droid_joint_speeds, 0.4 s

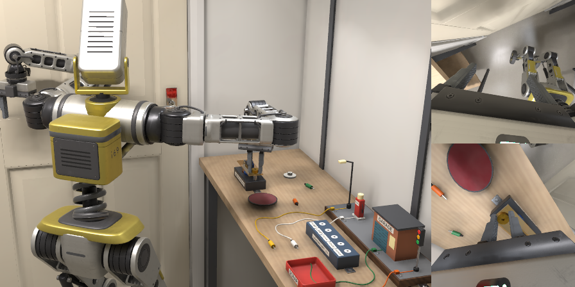R joints 86 76 -91 109 -93 85 -151, 390 -366 73, 0 0 -100, -7 100 0, 24. L joints 100 -15 58 138 -123 -104 -131, 168 384 245, 0 0 -100, 0 -100 0, 110. Torso joints 359. Base. Camera -1456 -842 846, 89 30 -34, 32 -95 1

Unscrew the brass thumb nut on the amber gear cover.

[-0.01, 0.00, 0.00, 0.00, 0.00, 0.00, 0.08, 0.65, 0.00, 0.00, 0.00, 0.00, 0.00, 0.00, 0.00, 0.00, 0.000, 0.000, 0.000, 0.000]
